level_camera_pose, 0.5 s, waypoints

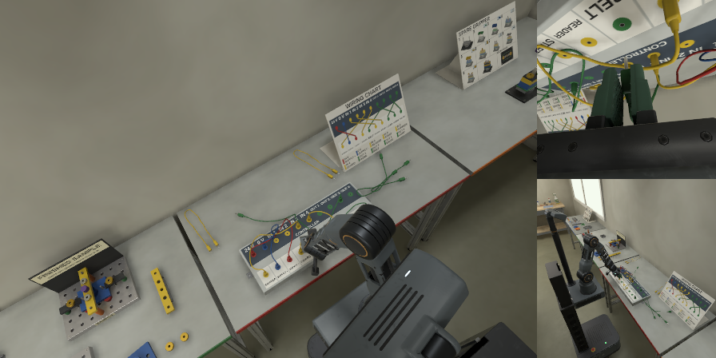R 12 1165 535, -6 85 52, -99 1 -13, 12. Base. Camera 1287, -11 81 58, 99 13 0
R503791384494585552401501487012 B500500500

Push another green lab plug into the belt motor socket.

R503798383493586551401500487000
